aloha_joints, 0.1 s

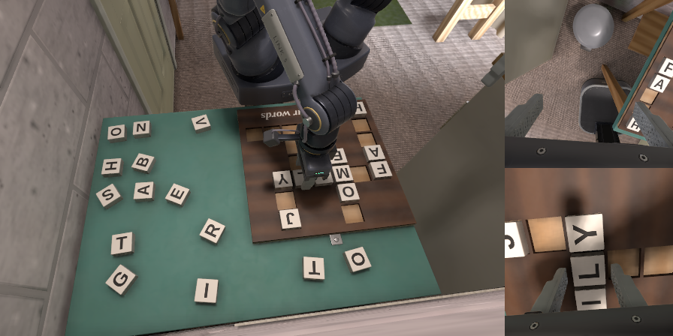R joints -13 31 -12 101 -18 51 121, 469 -202 48, 0 0 -100, -96 27 0, 53. L joints -17 25 -7 73 -17 87 13, 501 201 244, 0 0 -100, 0 -100 0, 110. Torso joints 482. Base. Camera 697 -434 615, -44 20 -88, 38 92 1
[-0.298, 0.429, -0.114, 1.270, -0.297, 1.517, 0.219, 1.00, -0.228, 0.544, -0.203, 1.757, -0.322, 0.890, 2.108, 0.48, 0.482, 0.000, 0.000, 0.000]

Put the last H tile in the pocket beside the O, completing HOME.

[-0.298, 0.429, -0.114, 1.270, -0.297, 1.517, 0.219, 1.00, -0.198, 0.476, -0.219, 1.780, -0.331, 0.929, 2.054, 0.48, 0.482, 0.000, 0.000, 0.000]
